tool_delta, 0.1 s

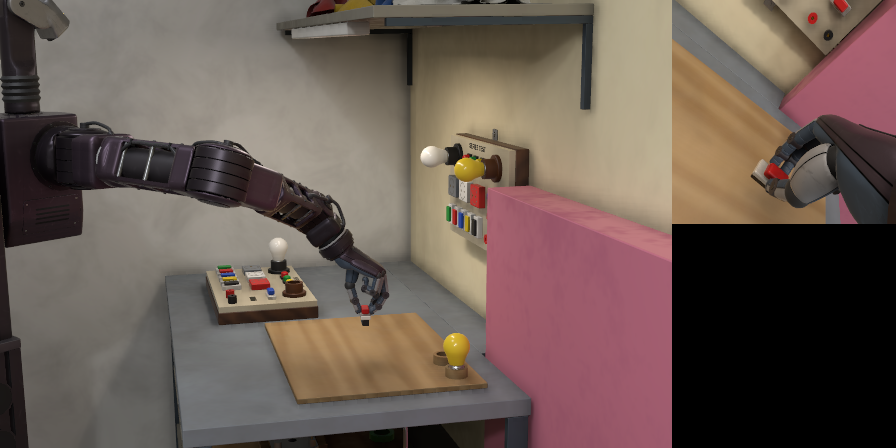R 47 461 1660, 0 100 0, 100 0 8, 10, tips 12 25 104, 20 47 105, 5 47 105, -9 36 47, -18 35 43. Base. Camera 564, 0 18 98, 100 2 0

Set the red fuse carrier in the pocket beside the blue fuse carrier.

R529482501500500498490t500511497i499495498m500494497r500500500l500500500 B500500500
